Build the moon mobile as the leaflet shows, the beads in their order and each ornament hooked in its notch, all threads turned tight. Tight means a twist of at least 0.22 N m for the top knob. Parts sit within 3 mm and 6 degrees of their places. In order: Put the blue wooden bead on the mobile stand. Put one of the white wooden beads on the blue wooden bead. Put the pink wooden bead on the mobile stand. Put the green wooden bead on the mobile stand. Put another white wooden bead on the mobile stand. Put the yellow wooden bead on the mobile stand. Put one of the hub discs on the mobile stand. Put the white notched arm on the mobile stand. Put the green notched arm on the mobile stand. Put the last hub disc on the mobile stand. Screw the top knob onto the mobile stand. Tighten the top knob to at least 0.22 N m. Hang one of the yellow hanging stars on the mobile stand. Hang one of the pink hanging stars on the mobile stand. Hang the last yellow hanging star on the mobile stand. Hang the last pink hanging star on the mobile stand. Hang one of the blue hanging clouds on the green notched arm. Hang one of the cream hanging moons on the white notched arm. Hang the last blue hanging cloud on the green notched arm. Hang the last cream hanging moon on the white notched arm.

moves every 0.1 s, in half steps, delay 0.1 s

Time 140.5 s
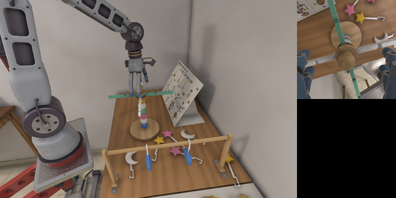C532 R485582421501600499478499402126t519425646i518574647m482574647r482427647e417471376

R502530498500466502500i500495500m500495500r500505500
R502536500500470502500t500505500i500495500m500495500r500505500
R500538500500480502500t500501501i500496501m500497501r500503501
R500534498500490500500t500511503i500483504m500483504r500517504
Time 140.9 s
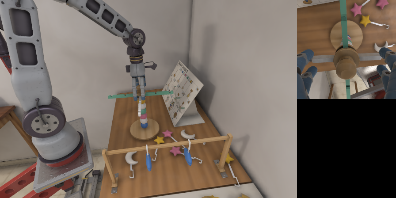C532 R485588420499600500501500400120t519432647i518568647m482568647r482432647e420471377

R500522500502486500500t500501500i500499500m500499500r500500499
R500510500502478500500t500505501i500490501m500490501r500510501
R500504500500472500500t500495498i500508497m500507497r500492497
R500500500500472500500i500506498m500506498
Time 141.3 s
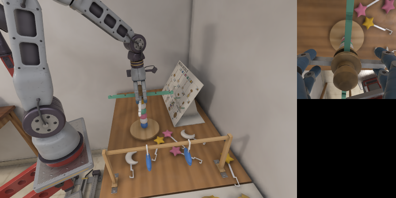C532 R485592420499600501513501401107t519437648i518560649m482560649r482440648e423472379

R500500500500482500500t500496498m500509497
Rt499496498m500509497
R502500500500500500500t498495499m500510497r500499500
R502500500500506500500t498495499m500511497
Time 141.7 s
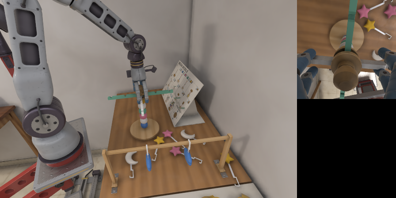C532 R485592420499600500521500402116t519435647i518567647m482563647r482433646e423472379

R500498500500510500500t498495499
R500498500500512500500m500509497
R500500500500508500500m500506498
hold
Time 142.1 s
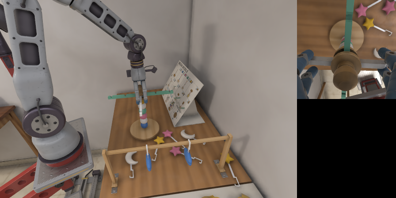C532 R485592420499600500512500401120t518431646i518567647m482572645r482433647e423472379

R500500500500500500500m500501500
Rm500499501
Rt501501500m500498501
R500500500500498500500m500497501
R500500500500490500500t501502501m500496501
R500500500500482500500m500496501
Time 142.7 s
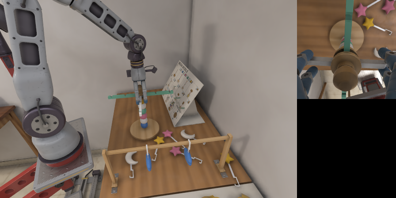C532 R485592420499600500515500401119t519431646i518567647m482571646r482433647e423472379

R500500500500476500500m500496501
R500500500500476498500t499502500m500496501
R502500502500482498500m500495501
R502500502500490500500m500495502
